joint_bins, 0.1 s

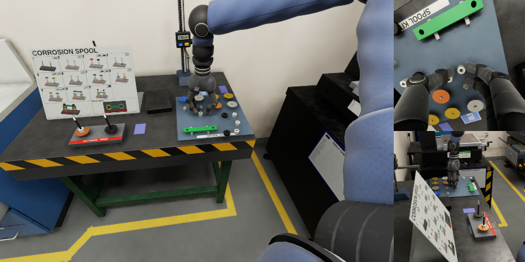R joints 122 44 -125 110 -71 16 105, 728 -303 42, 0 0 -100, 68 73 0, 23, tips 0 -24 177, 15 22 178, -15 22 178. Torso joints 511. Base. Camera 132 -37 531, 67 -27 -69, -38 -93 0

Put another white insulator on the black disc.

127 128 128 128 128 127 128 39 128 128 128 128 128 128 128 128 128 128 128 128 128
